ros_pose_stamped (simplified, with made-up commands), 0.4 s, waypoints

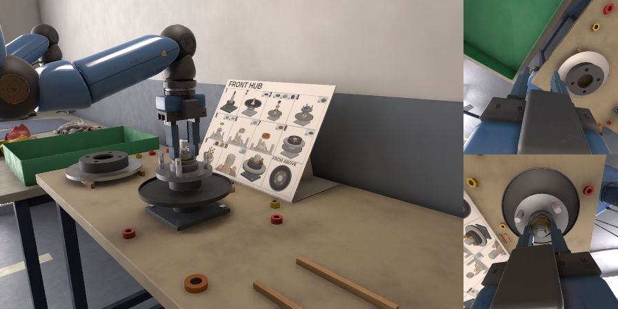R 529 -199 142, 0 0 -100, -100 6 0, 38. L 461 395 186, 14 7 -99, 42 -91 0, 46. Base. Camera 118 -850 341, 62 74 -26, 76 -65 -2
right_pose: {position: {x: 0.5291, y: -0.1989, z: 0.1421}, orientation: {x: -0.687, y: 0.727, z: 0.000, w: 0.000}}
right_gripper: {position: 0.0378}
left_pose: {position: {x: 0.4611, y: 0.3952, z: 0.1860}, orientation: {x: -0.973, y: -0.217, z: -0.074, w: 0.017}}
left_gripper: {position: 0.0457}
base: {forward: 0.0000, left: 0.0000, turn_left: 0.000}

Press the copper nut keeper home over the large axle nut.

right_pose: {position: {x: 0.5268, y: -0.2065, z: 0.1706}, orientation: {x: -0.686, y: 0.727, z: 0.000, w: 0.000}}
right_gripper: {position: 0.0548}
left_pose: {position: {x: 0.4605, y: 0.3948, z: 0.1857}, orientation: {x: -0.974, y: -0.213, z: -0.074, w: 0.014}}
base: {forward: -0.0006, left: 0.0005, turn_left: 0.000}
